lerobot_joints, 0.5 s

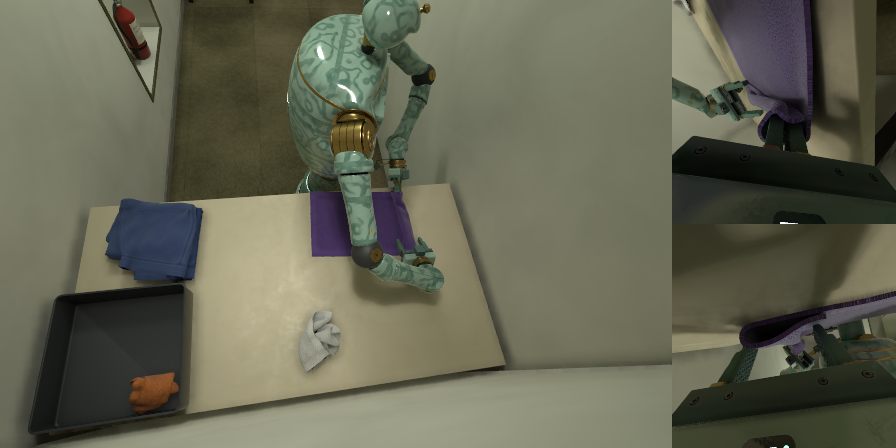R joints 29 54 -51 66 155 -98 89, 344 -304 24, -23 84 -50, -97 -26 0, 77. L joints 60 14 -119 102 -10 -35 -35, 288 -127 32, 23 -81 -54, 40 58 -70, 4. Torso joints 385. Base. Camera 20 -831 1186, 3 43 -90, 99 14 10
{"right_j1.pos": 28.6, "right_j2.pos": 53.7, "right_j3.pos": -51.1, "right_j4.pos": 66.3, "right_j5.pos": 154.6, "right_j6.pos": -98.2, "right_j7.pos": 89.3, "right_grip.pos": 70, "left_j1.pos": 59.8, "left_j2.pos": 14.1, "left_j3.pos": -118.9, "left_j4.pos": 102.0, "left_j5.pos": -10.0, "left_j6.pos": -35.0, "left_j7.pos": -34.8, "left_grip.pos": 4, "t1.pos": 385.4, "forward.pos": 0.0, "left.pos": 0.0, "turn_left.pos": 0.0}

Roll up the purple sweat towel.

{"right_j1.pos": 29.0, "right_j2.pos": 52.9, "right_j3.pos": -51.5, "right_j4.pos": 65.0, "right_j5.pos": 154.6, "right_j6.pos": -98.9, "right_j7.pos": 89.6, "right_grip.pos": 63, "left_j1.pos": 59.8, "left_j2.pos": 14.1, "left_j3.pos": -119.0, "left_j4.pos": 102.0, "left_j5.pos": -10.1, "left_j6.pos": -34.9, "left_j7.pos": -34.8, "left_grip.pos": 2, "t1.pos": 385.5, "forward.pos": 0.0, "left.pos": 0.0, "turn_left.pos": 0.0}
